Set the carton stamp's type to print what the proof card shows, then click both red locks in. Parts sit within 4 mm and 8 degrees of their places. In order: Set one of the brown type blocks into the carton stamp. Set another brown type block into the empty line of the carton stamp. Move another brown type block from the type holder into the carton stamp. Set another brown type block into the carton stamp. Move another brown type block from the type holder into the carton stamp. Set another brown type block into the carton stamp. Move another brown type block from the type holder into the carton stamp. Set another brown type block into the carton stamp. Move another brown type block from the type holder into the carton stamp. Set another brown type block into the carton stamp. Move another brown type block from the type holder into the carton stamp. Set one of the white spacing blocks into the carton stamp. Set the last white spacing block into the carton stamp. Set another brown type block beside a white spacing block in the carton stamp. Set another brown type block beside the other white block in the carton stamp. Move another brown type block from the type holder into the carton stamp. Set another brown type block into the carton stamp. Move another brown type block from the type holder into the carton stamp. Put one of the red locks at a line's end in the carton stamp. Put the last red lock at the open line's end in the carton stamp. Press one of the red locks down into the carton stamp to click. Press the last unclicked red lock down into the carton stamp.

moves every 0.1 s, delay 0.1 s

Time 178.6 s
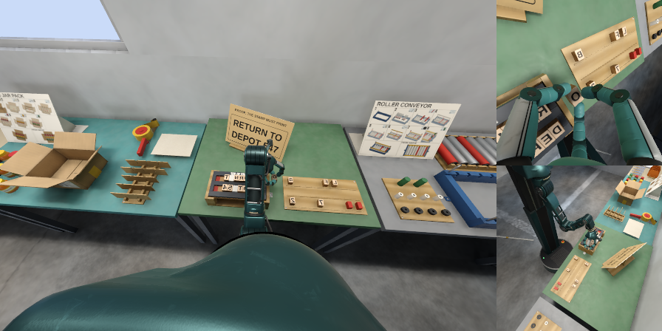C554 R526648346554584503545473415024t500476652i511506648m479512652e503639280

R446499504500503500500
R446500504500503500500
R446500504500503500500
R446500505500503500500
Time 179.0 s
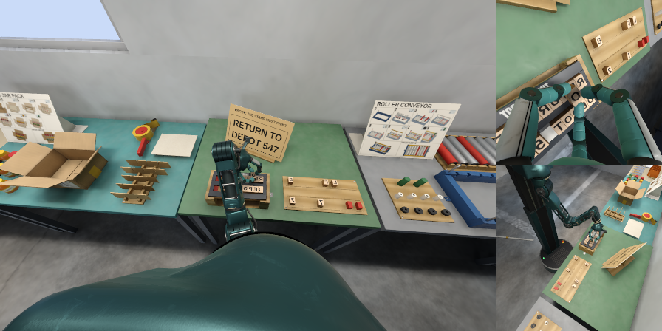C554 R503647348555584500542473413024t500476652i511506648m479512652e492637283

R446500505500503501500
R447500504500503501500
R449500504500503501500
R461505503
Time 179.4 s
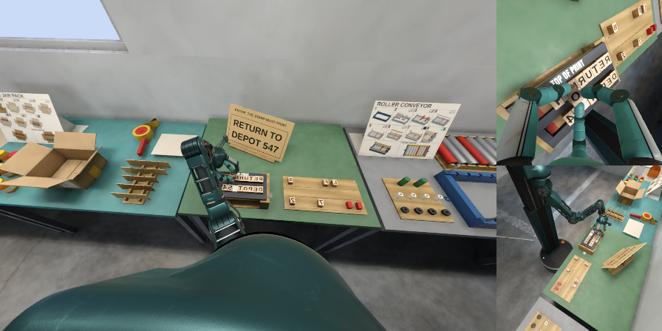C554 R480647349555584497537473411024t500476652i511506648m479512652e480632287

R480512501
R494513500500500500500
R500507500
hold
